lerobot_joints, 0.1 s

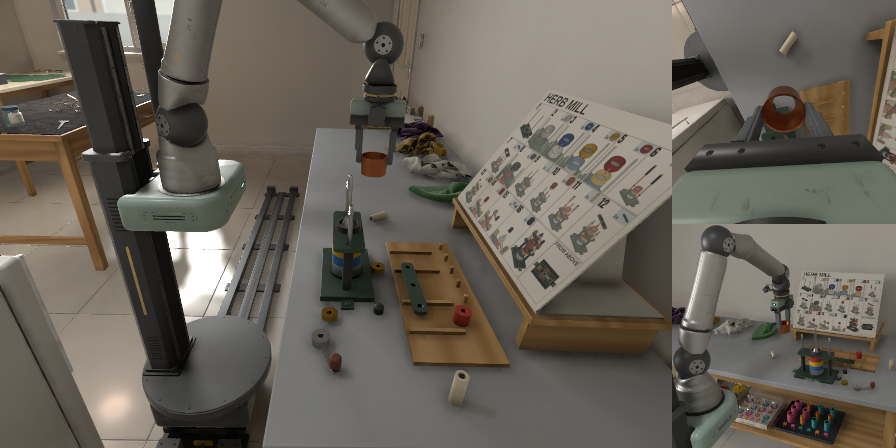R joints 33 18 23 107 -8 57 93, 494 -116 995, 0 0 -100, 99 -17 0, 57. Torso joints 484. Base. Camera 398 -891 1240, 2 88 -47, 100 -1 3
{"j1.pos": 33.2, "j2.pos": 18.2, "j3.pos": 22.5, "j4.pos": 106.6, "j5.pos": -8.0, "j6.pos": 56.6, "j7.pos": 92.5, "grip.pos": 52, "t1.pos": 483.9, "forward.pos": 0.0, "left.pos": 0.0, "turn_left.pos": 0.0}

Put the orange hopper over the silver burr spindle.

{"j1.pos": 39.4, "j2.pos": 16.3, "j3.pos": 23.1, "j4.pos": 104.8, "j5.pos": -7.2, "j6.pos": 60.3, "j7.pos": 86.3, "grip.pos": 43, "t1.pos": 483.7, "forward.pos": 0.0, "left.pos": 0.0, "turn_left.pos": 0.0}
